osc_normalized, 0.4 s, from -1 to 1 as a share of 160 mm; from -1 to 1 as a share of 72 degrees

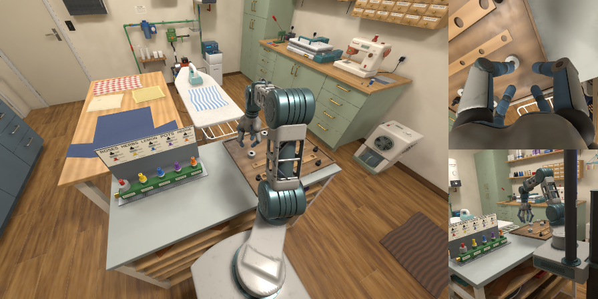R 545 -223 122, 1 1 -100, 94 34 1, 54, tips 0 -36 157, 36 0 157, 0 37 158, -36 0 158. Base. Head -23 46. Camera 15 132 704, 64 -27 -72, -39 -92 0

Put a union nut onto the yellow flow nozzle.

[0.024, -0.583, -0.073, -0.002, -0.001, 0.102, 0.33, 0.000, 0.000, 0.000, 0.000, 0.000, 0.000, 0.000, 0.000, 0.000, 0.000, 0.000, 0.000, 0.000, 0.000, 0.000, 0.000, 0.000]
